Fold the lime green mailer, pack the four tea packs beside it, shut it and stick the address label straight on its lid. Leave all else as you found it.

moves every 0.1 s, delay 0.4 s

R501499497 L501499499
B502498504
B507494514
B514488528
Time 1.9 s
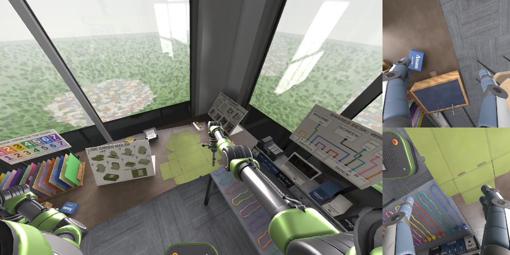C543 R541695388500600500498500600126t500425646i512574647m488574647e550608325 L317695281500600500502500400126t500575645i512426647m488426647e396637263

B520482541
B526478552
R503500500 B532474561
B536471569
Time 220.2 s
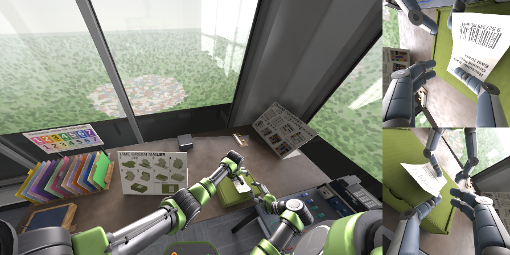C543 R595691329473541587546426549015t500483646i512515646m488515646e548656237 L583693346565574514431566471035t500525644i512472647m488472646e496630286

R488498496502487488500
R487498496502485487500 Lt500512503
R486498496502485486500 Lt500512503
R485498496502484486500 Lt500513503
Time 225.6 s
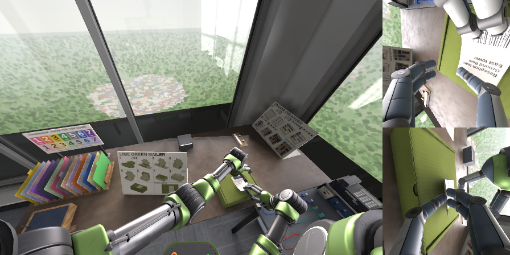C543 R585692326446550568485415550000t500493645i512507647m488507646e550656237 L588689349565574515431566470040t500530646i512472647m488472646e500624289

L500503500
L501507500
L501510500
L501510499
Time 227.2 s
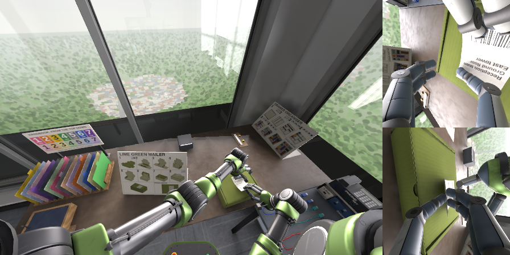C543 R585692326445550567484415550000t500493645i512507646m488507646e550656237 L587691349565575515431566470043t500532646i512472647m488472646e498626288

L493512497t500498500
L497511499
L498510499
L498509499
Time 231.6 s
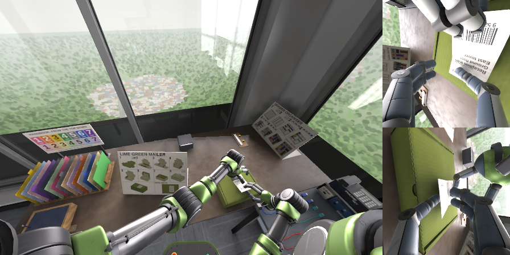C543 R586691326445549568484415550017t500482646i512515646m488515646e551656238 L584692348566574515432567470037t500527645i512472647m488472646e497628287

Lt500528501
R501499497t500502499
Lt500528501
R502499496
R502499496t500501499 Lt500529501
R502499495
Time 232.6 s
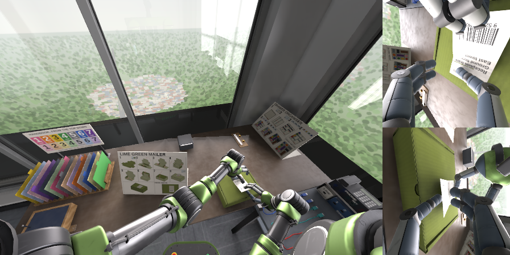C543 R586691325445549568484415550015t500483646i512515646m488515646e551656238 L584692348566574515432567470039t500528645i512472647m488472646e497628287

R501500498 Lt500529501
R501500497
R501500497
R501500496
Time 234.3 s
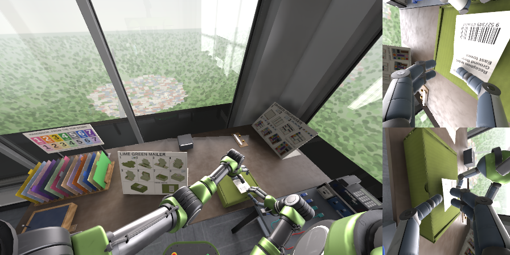C543 R588691321445550568484415550015t500483646i512515646m488515646e549656238 L584692349566574516432567470039t500529646i512472647m488472646e497628288

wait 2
R503499496500502500500 L495507497t500529500
R509497491500505500500 L495501496
R519495486501509500500 L495496495
R528493483503514501500 L495492492t500526500
R538492482504518502500 L497492485t500521500
R546492483505520502500 L501493480t500515500
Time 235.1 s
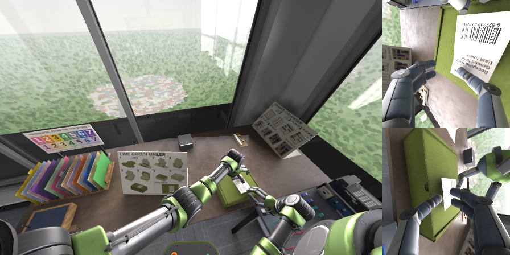C543 R589691320447550569485415550015t500483646i512515646m488515646e548656237 L584691349566574516432567470042t500532646i512472647m488472646e496628287

R552493487505522502500 L503498476t500509500
R554494490506523502500 L505504476
R553495495506523502500 L504511481t500499500
R551496498506523501500 L502517488t500495501
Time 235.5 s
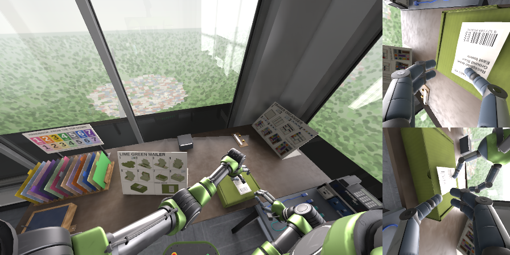C543 R600688315458546578495413549015t500483646i512515646m488515646e547656238 L584688345565574515431566470059t500549647i512472647m488472646e495631284

R543497501504520501500 L500521493t500495500
R534498502503517501500 L500522496t500492500
R522499502502511500500 L501519497t500495500
R511500501501506500500 L501513498t500499500
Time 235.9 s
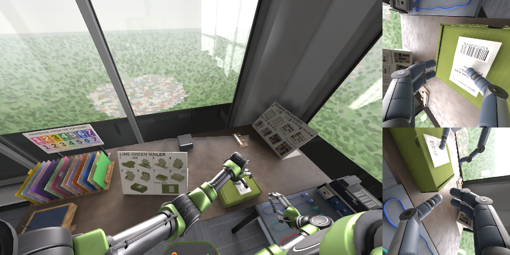C543 R618686313478540589509410542015t500484646i512515646m488515646e551656241 L585689340565575515431566470054t500543647i512472647m488472646e495633281

L501502498t500504501
L501491497t500507502
L503485490t500509503
L504483481t500507502
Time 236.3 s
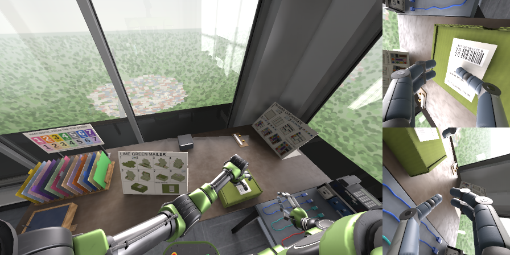C543 R627686314492537592515409538015t500484646i512515646m488515646e553656243 L586693339564575515431566470035t500525644i512472647m488472646e496633282

L505488475t500501500
L505496473t500497499
L504507480
L503514488
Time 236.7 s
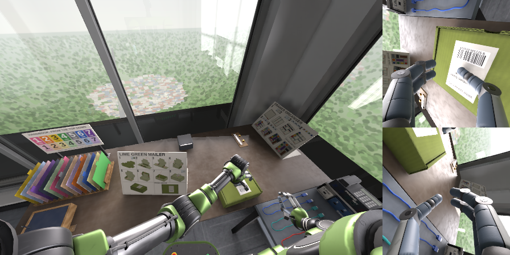C543 R627686314492537592516409538015t500484646i512515646m488515646e552656242 L586690337565575515431566470043t500532647i512472647m488472646e494634279

L501517495
L499516498t500499500
hold
L498506499
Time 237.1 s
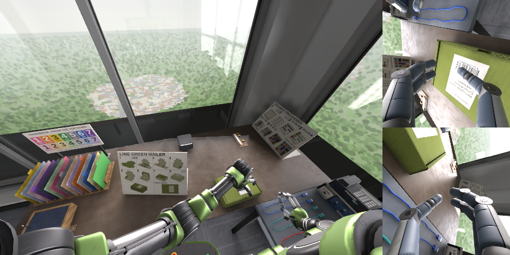C543 R627686314492537593515409538015t500484646i512515646m488515646e552656242 L588690330565574515431566470040t500530646i512472647m488472646e494636276

L500496499t500505501
L502487500t500507502
L508484502t500508502
L513484503
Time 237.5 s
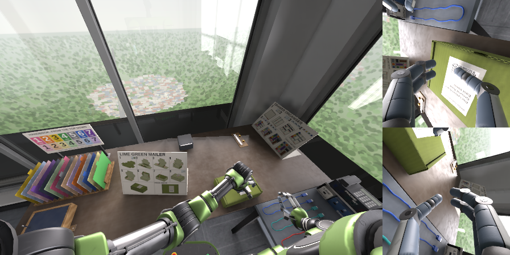C543 R627686314492537593515409538015t500484646i512515646m488515646e552656242 L588693330565574515431566470034t500524644i512472647m488472646e494636276

L512490502t500500499
L508494501t500498499
hold
hold
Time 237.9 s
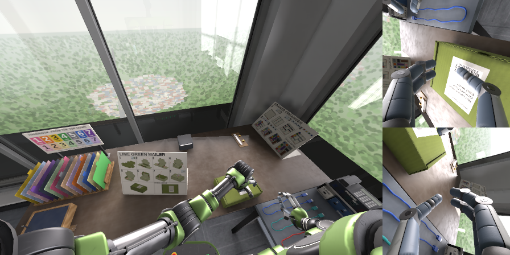C543 R627686314492537592515409538015t500484646i512515646m488515646e552656242 L590690330565575515431566470041t500531646i512472647m488472646e495635276

hold
hold
hold
hold
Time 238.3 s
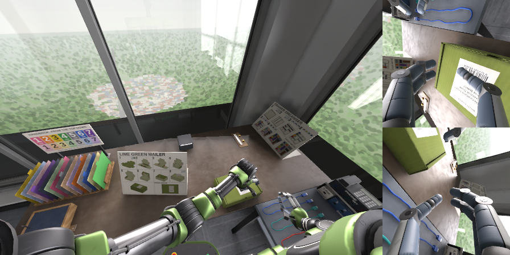C543 R627686314492537593515409538015t500484646i512515646m488515646e552656242 L592689331565574515431566470040t500529645i512472647m488472646e497633277

R499499498
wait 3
L503504500
L506508501500499500500
L506512501
L504513500
L501511500
L500507499
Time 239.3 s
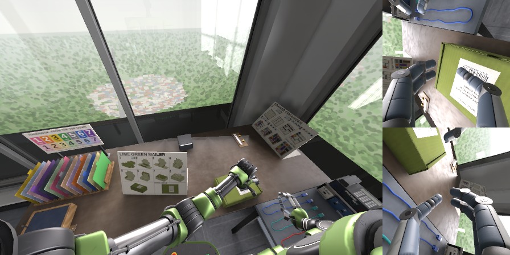C543 R627686313492537593515409538015t500484646i512515646m488515646e552656242 L593689331565574515431566470040t500529645i512472647m488472646e498632278

L499498499t500502501
L499489500
R500499499 L497486507t500505502
L494488514
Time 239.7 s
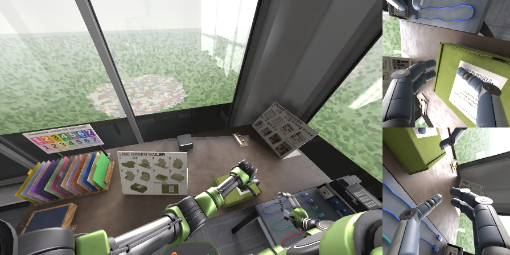C543 R627686314492537593515409538015t500484646i512515646m488515646e552656242 L594693332565574515432566469036t500526644i512472647m488472646e500631279

L491495521t500501500
L491501524t500499499
L493508519
L496511512
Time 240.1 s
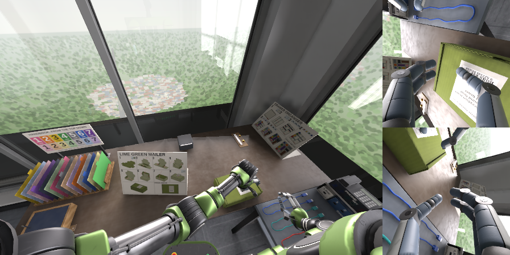C543 R627686313492537592516409538015t500484646i512515646m488515646e552656242 L594690333565575515431566469040t500529646i512472647m488472646e499630279

L497512504
L498508501
L498498499t500503501
L497489499t500505502
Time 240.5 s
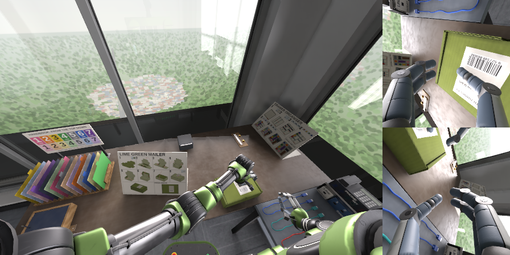C543 R627686313492537592515409538015t500484646i512515646m488515646e552656242 L592691340565574515432566469039t500529645i512472647m488472646e500627283

L488485497t500506502
L477487493
L468494489t500501500
L466501488t500499500
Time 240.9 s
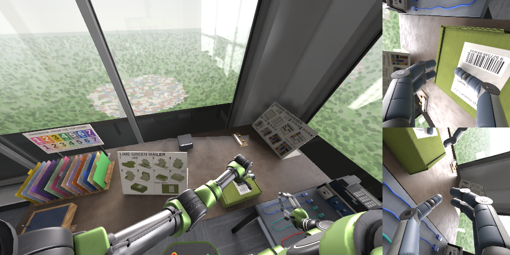C543 R627686313492537593515409538015t500484646i512515646m488515646e552656242 L591693341565574515432566469036t500525644i512472647m488472646e500627284

L474508491
L484513494
L493514497
hold
